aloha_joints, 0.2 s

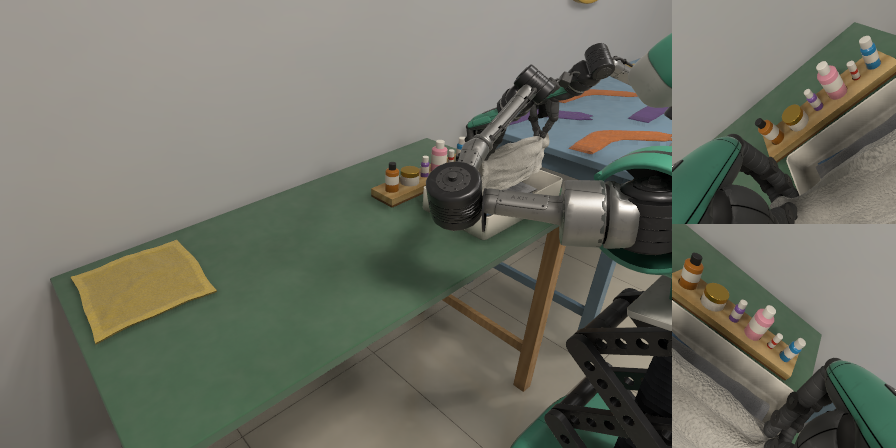R joints 84 58 -51 127 63 -97 59, 484 -180 208, 0 1 -100, 100 -2 0, 0, tips 16 33 124, 24 47 125, 6 47 125, -10 43 56, -22 41 51. L joints 94 32 -64 117 56 -104 71, 491 36 206, 1 0 -100, -100 2 -1, 0, tips 15 -46 122, 21 -59 127, 6 -62 123, -10 -43 56, -22 -42 51. Torso joints 185. Base. Camera -142 973 694, 68 -51 -53, -62 -78 -4
[1.639, 0.561, -1.124, 2.049, 0.977, -1.807, 1.244, 0.00, 0.015, -0.046, 0.122, 0.021, -0.059, 0.127, 0.006, -0.062, 0.123, -0.010, -0.043, 0.056, -0.022, -0.042, 0.051, 1.472, 1.011, -0.894, 2.219, 1.099, -1.701, 1.030, 0.00, 0.016, 0.033, 0.124, 0.024, 0.047, 0.125, 0.006, 0.047, 0.125, -0.010, 0.043, 0.056, -0.022, 0.041, 0.051, 0.185, 0.000, 0.000, 0.000]

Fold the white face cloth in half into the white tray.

[1.635, 0.571, -1.121, 2.051, 0.979, -1.803, 1.239, 0.00, 0.019, -0.074, 0.106, 0.020, -0.037, 0.117, 0.006, -0.055, 0.120, -0.010, -0.044, 0.056, -0.022, -0.042, 0.051, 1.474, 1.003, -0.898, 2.215, 1.095, -1.705, 1.030, 0.00, 0.020, 0.068, 0.108, 0.018, 0.031, 0.117, 0.004, 0.030, 0.114, -0.010, 0.044, 0.056, -0.021, 0.041, 0.052, 0.185, -0.001, -0.014, 0.000]
